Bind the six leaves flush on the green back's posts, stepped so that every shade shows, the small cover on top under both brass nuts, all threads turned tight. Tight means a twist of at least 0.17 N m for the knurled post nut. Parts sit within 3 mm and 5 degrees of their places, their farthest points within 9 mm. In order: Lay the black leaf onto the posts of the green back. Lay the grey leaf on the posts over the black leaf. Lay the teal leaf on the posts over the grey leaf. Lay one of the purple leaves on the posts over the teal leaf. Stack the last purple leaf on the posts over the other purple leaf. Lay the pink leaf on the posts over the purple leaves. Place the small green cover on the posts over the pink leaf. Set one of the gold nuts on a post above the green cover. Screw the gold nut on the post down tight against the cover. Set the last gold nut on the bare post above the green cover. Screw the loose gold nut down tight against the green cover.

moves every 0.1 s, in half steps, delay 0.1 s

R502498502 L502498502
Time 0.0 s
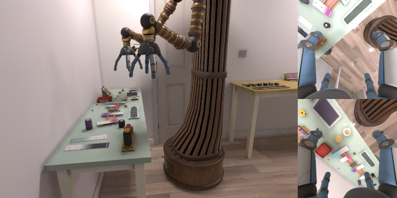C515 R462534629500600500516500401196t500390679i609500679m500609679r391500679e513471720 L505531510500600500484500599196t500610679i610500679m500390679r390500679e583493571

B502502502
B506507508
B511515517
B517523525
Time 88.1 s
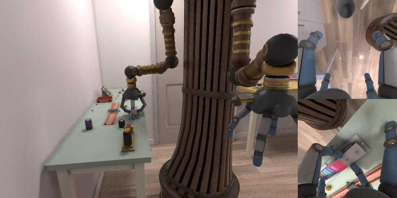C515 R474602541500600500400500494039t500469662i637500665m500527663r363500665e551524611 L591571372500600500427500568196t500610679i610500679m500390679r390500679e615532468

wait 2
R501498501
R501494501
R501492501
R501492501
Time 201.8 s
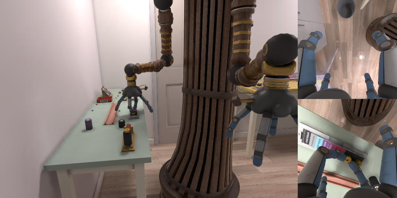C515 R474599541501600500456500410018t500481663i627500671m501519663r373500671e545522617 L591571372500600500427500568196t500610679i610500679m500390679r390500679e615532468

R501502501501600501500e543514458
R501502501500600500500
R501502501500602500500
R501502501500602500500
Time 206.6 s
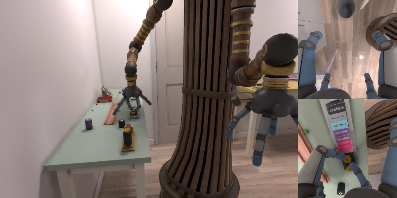C515 R475599541500600501574501433024t500478663i646500657m499522662r354500657e473488636 L591571372500600500427500568196t500610679i610500679m500390679r390500679e615532468

R501498501499398499500
R503498500499398499500
R503498500500402500500e435458460
R501498501500406500500e477486486
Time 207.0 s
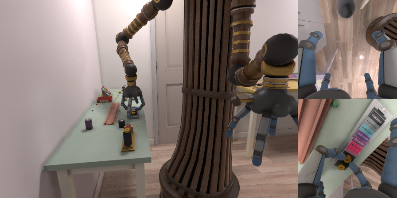C515 R474599541500600501600500505024t500478663i646500657m500522662r354500657e452474626 L590571372500600500427500568196t500610679i610500679m500390679r390500679e615532468

R503498503500408500500e499498501
R503498503500408500500e501500501
R503500500500408500500e501502499
R501500499500408500500e501504499
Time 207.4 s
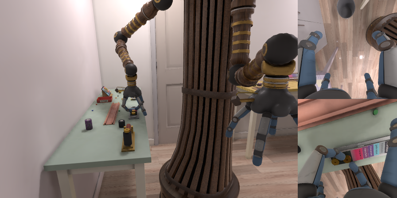C515 R474599541500600500571500570024t500478663i646500657m500522662r354500657e452474626 L591571372500600500427500568196t500610679i610500679m500390679r390500679e615532468

R501500499500414500500e501502501
R503500500500424500500e500502500
R501500501500444500500e500500500
R501498501500474500500
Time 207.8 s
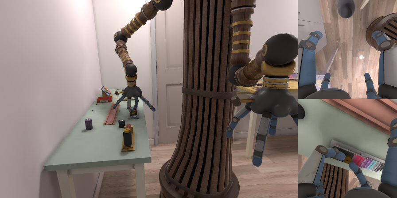C515 R474599541500600500522500598024t500478663i646500657m500522662r354500657e452474626 L591571372500600500427500568196t500610679i610500679m500390679r390500679e615532468

hold
R503500500
hold
hold
R503498500500528500500t500502500m500498500
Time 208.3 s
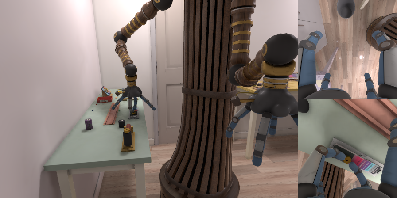C515 R474599541500600500519500598024t500478662i646500657m500522662r354500657e452474626 L591571372500600500427500568196t500610679i610500679m500390679r390500679e615532468

R503498500500560500500t500504500m500496500
R504500501500582500500t500505500m501495500e592564547
R501500501500596500500t500504500m501495500
R501498501501602501500t500501499i498500502m500498498r502500502
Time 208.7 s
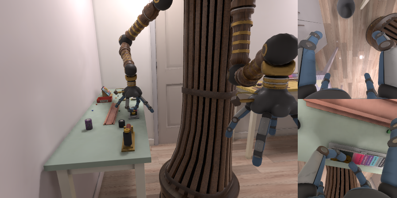C515 R475599541501600500564499577018t500482663i646500657m500519663r354500657e470486636 L591571372500600500427500568196t500610679i610500679m500390679r390500679e615532468

R501500501501602501500t500502498i495500505m499497497r507500506
R503502500501602501500t500504498i493500506m499495497r508500506
R503500500501602501500i492500506r508500506
R503500500501602501500i493500505r508500506
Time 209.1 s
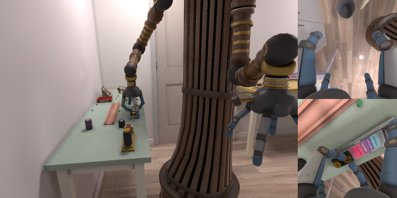C515 R474599541501600500600499508017t500482663i640500663m500519663r361500663e496501639 L591571372500600500427500568196t500610679i610500679m500390679r390500679e615532468

R503500500501602501500t500503498i492500506r507500505
R503502500501602501500i492500505r507500505
R501502499500602500500i493500505r507500504
R501500499500602500500
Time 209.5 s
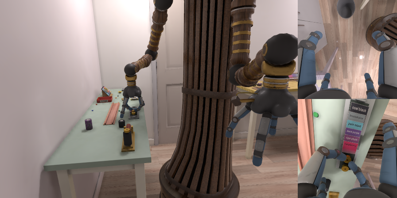C515 R474599541501600500575500434017t500482663i630500669m500518663r369500669e520512633 L591571372500600500427500568196t500610679i610500679m500390679r390500679e615532468

R503500500501602501500i497500502r503500502
R503502500501600501500
R501502499500600500500
R500500500500602500500
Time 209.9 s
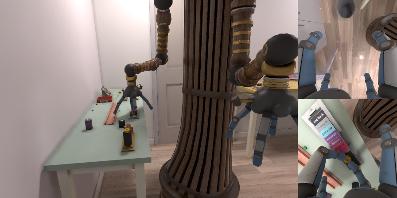C515 R475599541500600500505500400017t500482663i627500672m500518663r373500671e539519623 L591571372500600500427500568196t500610679i610500679m500390679r390500679e615532468

R501500501500602500500e554520452
R503500500500602500500
R503500500500602500500
R501500501500602500500
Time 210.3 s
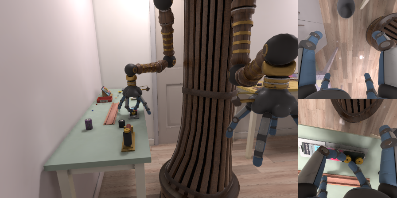C515 R475599541500600500432500427017t500482663i626500672m500518663r373500672e551523612 L591571372500600500427500568196t500610679i610500679m500390679r390500679e615532468

R501500501500602500500
R501500501500602500500e530508456
R501500501500602500500
R501500501499602499500
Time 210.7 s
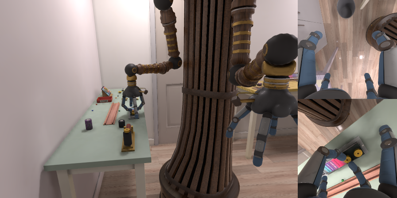C515 R475599541500600500400500498017t500482663i626500672m500518663r373500672e559525602 L591571372500600500427500568196t500610679i610500679m500390679r390500679e615532468

R501500501499600499500
R501500501500592500500
R501500501500586500500e514504472
R501500501500582500500e506502486
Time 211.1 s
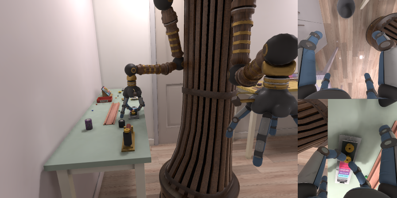C515 R475599541500600500425500566017t500482663i626500672m500518663r373500672e565526593 L591571372500600500427500568196t500610679i610500679m500390679r390500679e615532468

R501500501500580500500e500500494
R501500501500582500500e499500499
R501500501500582500500e497500500
R501500501500582500500e499500501
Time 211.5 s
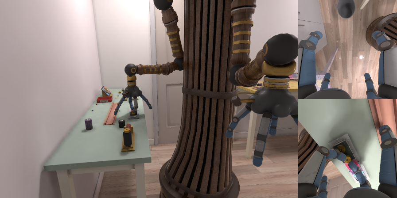C515 R475599541500600500480500598017t500482663i626500672m500518663r373500672e565526593 L591571372500600500427500568196t500610679i610500679m500390679r390500679e615532468

R501500501500582500500e501500496
R501500501500582500500e503502494
R501500501499580501500e500502497
R501500501499574501500e499500501
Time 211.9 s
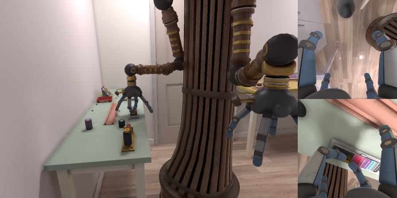C515 R475599541500600500542500591017t500482663i626500672m500518663r373500672e565526592 L591572372500600500427500568196t500610679i610500679m500390679r390500679e615533468

R501500501500564500500e499500499
R501500501500538500500
R500500500500512500500
hold
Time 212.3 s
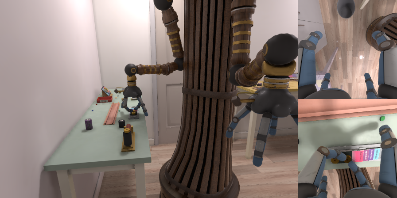C515 R475599541500600500573500568017t500482663i626500672m500518663r373500672e565526591 L591571372500600500427500568196t500610679i610500679m500390679r390500679e615532468

hold
R501500501500476500500t500502499m500498499
R501498501500450500500t500499500m500499500
R500498503500430500500m500501500e480498531
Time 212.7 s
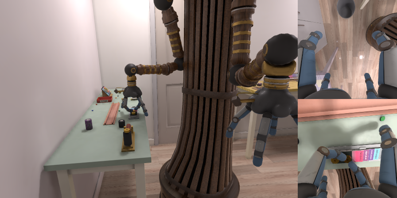C515 R475599541500600501568500573017t500482663i626500672m499518663r373500672e565526592 L591571372500600500427500568196t500610679i610500679m500390679r390500679e615532468

R500498503500418500500t500498500m501502500
R500500503500416500500t500497500m501503500
R500500503500416500500t500497500m500503500e474496537
R500500503499414499500i509500494r491500494
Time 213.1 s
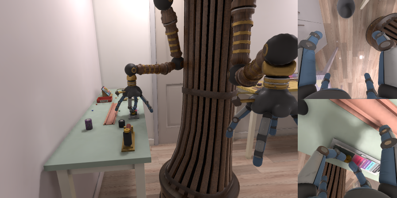C515 R475599541500600501507499600022t500479663i626500672m500521664r373500672e559525602 L591571372500600500427500568196t500610679i610500679m500390679r390500679e615532468

R500500500499416499500t500498500i511500493r490500493
R500500500499428501500i509500494r491500494
R501500501499444501500i508500494m500500499r492500494e477494528
R503500503500468500500i507500494r492500494
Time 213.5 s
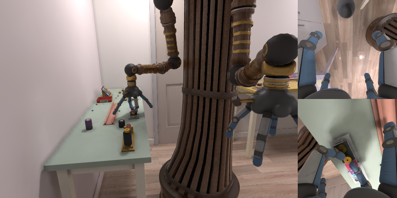C515 R474599541500600500450500586025t500477663i637500665m499522664r364500665e554524609 L591571372500600500427500568196t500610679i610500679m500390679r390500679e615532468

R500500503i507500494r493500494
Ri505500496r495500496
Rt500501500i503500497r497500497
R501500501500504500500t500503500i502500498m500497500r498500498
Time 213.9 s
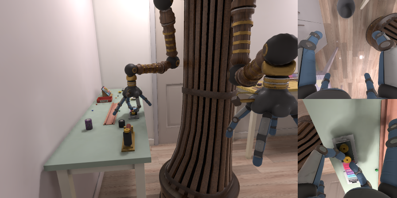C515 R474599541500600500442500581025t500477663i645500658m500522663r355500659e553524609 L591571372500600500427500568196t500610679i610500679m500390679r390500679e615532468

R501500501500526500500t500505500m500495500
R501500501500550500500t500505500
R501498501500570500500t500501499m500498499
R501500501500584500500t500502498i501500499m500496497r503500503e526506466
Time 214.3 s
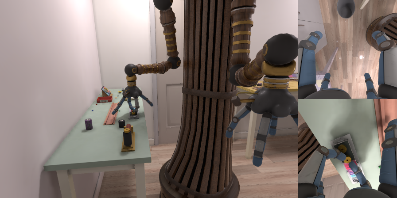C515 R474599541500600500466500594018t500481664i642500661m500519663r354500657e557525604 L591571372500600500427500568196t500610679i610500679m500390679r390500679e615532468

R501500501500590500500i498500502r506500505
R500500500500590500500t500503499i496500503m500496498r508500506
R500500500500590500500i496500503r508500506
R501498501500586500500t500502499r507500505e519502468
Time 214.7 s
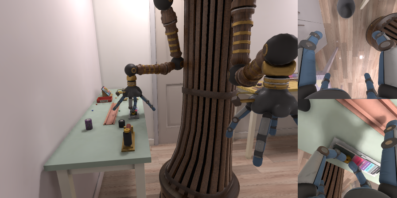C515 R475599541500600500534500594017t500482662i638500664m500518663r361500663e563526595 L591571372500600500427500568196t500610679i610500679m500390679r390500679e615532468

R500500503500574500500i495500503r506500504
R500500503500560500500i495500504r506500504e507502487
R501500501500534500500t500503498i495500504r505500504
hold
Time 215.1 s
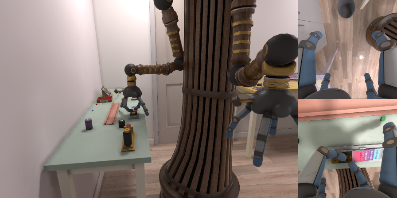C515 R475599541500600500575500567017t500482663i634500667m500518663r367500667e565526592 L591572372500600500427500568196t500610679i610500679m500390679r390500679e615532468

Ri502500499r505500503
hold
hold
hold
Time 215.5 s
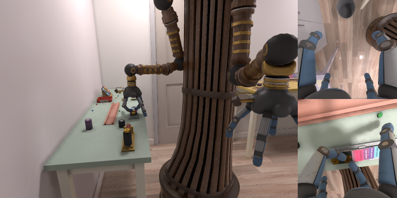C515 R475599541500600500577500564017t500482663i633500669m500518663r374500671e565526592 L591571372500600500427500568196t500610679i610500679m500390679r390500679e615532468

hold
hold
hold
hold
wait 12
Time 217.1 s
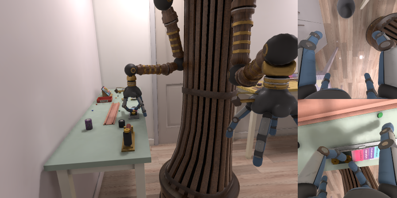C515 R475599541500600500577500564017t500482663i633500669m500518663r374500671e565526592 L591571372500600500427500568196t500610679i610500679m500390679r390500679e615532468

hold
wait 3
R500498503500472500500t500502499e501500499
R500498503500440500500t500501499i501500499m500498499
R500498500500418500500t500499500i501500500m501500500
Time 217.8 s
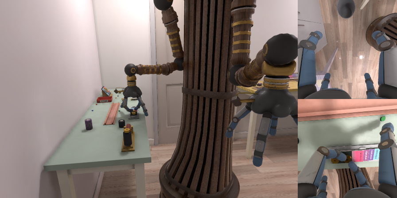C515 R475599541500600500561499579017t500482663i632500669m500518663r374500671e564526593 L591571372500600500427500568196t500610679i610500679m500390679r390500679e615532468

R500498500499406501500m501501500
R500498503499400501500t500498500i501500499m501502500
R500500503500398500500t500497500i500500501m500503499
R501500501500398500500t500496500i502500499r498500499
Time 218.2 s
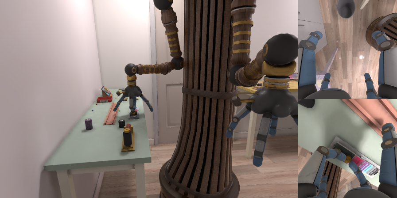C515 R475599541500600500489500599021t500480663i633500668m500520663r374500671e559525601 L591571372500600500427500568196t500610679i610500679m500390679r390500679e615532468

R501500501500398500500i507500495r489500493
R500498500500398500500r485500490e460492545
R501498501500398500500i510500492m500501500r486500490
R500500503499400499500i508500493r490500493
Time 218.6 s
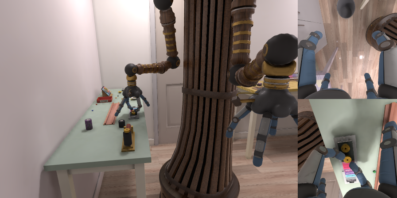C515 R475599541500600500421500562026t500477663i639500664m500522663r360500663e551523611 L591571372500600500427500568196t500610679i610500679m500390679r390500679e615532468

R500500503499400499500i505500496e452488545
R501500501500398500500i505500496r497500497
R501500501499400501500
R500498503499414501500r499500499e447482541
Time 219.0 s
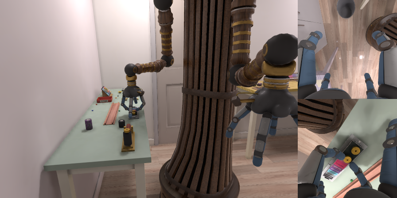C515 R475599541500600500401500488026t500477663i644500659m500523663r355500658e540520621 L591571372500600500427500568196t500610679i610500679m500390679r390500679e615532468

R500498503500434500500
R501502501500464500500
R503506500
R503504500500500500500
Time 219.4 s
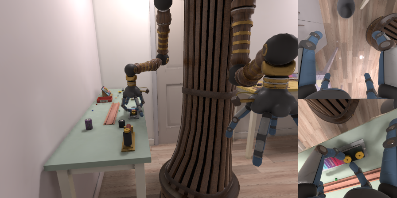C515 R474600541500600500410500457026t500477663i644500659m500523663r354500658e534518626 L591571372500600500427500568196t500610679i610500679m500390679r390500679e615533468

hold
hold
hold
Rt500505500m500495500
R500498500
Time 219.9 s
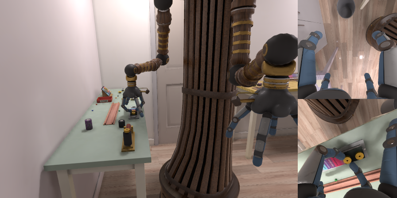C515 R475600541500600500410500457026t500477663i644500659m500523663r354500658e534518626 L591571372500600500427500568196t500610679i610500679m500390679r390500679e615533468

Rt500505500m500495500
Rt500501500m500499500
Rt500504497i500500499m500495496r502500502
Rt500505497i499500500m500494496r504500504
Ri499500501r505500504
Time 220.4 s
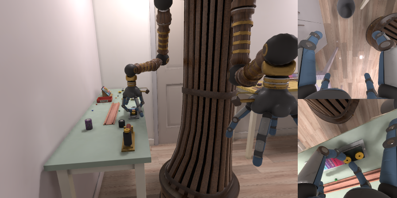C515 R475600541500600500410500457018t500481663i642500661m500519663r355500658e534518625 L591571372500600500427500568196t500610679i610500679m500390679r390500679e615533468

Rr503500503
hold
Ri501500499r502500502
R501500501500504500500r501500500
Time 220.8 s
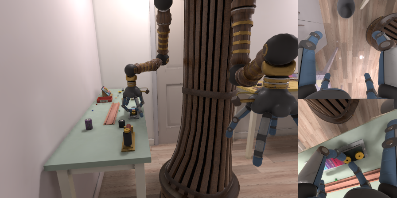C515 R475600541500600500409500457018t500481663i642500661m500519663r358500662e534518625 L591571372500600500427500568196t500610679i610500679m500390679r390500679e615533468

R501500501500512500500
R500500500500518500500
R500500500500520500500i499500501r496500497
R501500501500520500500e509502494
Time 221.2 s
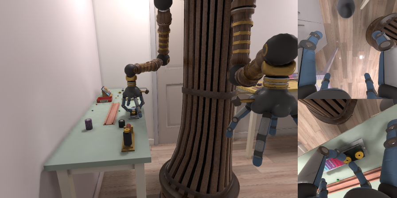C515 R474600541500600500406500465018t500481663i641500662m501519663r364500666e536519624 L591571372500600500427500568196t500610679i610500679m500390679r390500679e615533468

R501500501500520500500
R501500501500520500500t500504497i500500499
R501500501499520501500
R501500501499520501500
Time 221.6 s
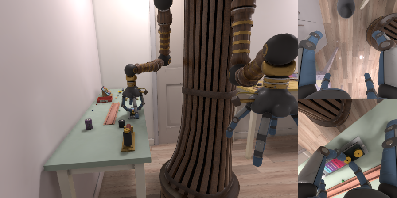C515 R475600541500600500402500482017t500482663i640500663m501519663r359500662e539520622 L591571372500600500427500568196t500610679i610500679m500390679r390500679e615532468

R501500501500520500500i499500501m498495497
R499500501500520500500
R500500503500520500500
R501500501500520500500
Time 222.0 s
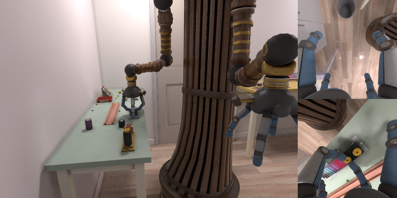C515 R474600541500600500400500498017t500482663i640500663m501518663r359500662e542521620 L591571372500600500427500568196t500610679i610500679m500390679r390500679e615532468

R501500501500520500500i498500501m498495497
R501500501500520500500
R501500501500520500500
R500500503500520500500
